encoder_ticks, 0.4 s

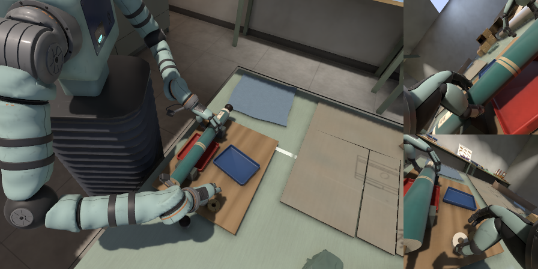R joints -8 40 -7 101 82 -55 -3, 360 -302 64, -4 32 -95, 94 35 8, 52, tips 12 7 105, 18 72 106, 4 71 105. L joints 23 20 -67 97 -14 -53 81, 391 -45 71, 37 -20 -91, -79 45 -42, 38, tips 14 -14 104, 20 -64 105, 5 -65 105. Torso joints 328. Base. Camera 336 -618 753, 2 63 -78, 100 1 3
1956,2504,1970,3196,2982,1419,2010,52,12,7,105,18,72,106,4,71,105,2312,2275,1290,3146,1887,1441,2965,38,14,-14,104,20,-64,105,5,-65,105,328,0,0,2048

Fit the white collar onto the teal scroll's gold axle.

1986,2527,1922,3215,2912,1386,1932,52,12,7,105,18,72,106,4,71,105,2313,2275,1289,3144,1887,1444,2965,24,18,-53,89,17,-37,95,4,-51,102,328,0,0,2048
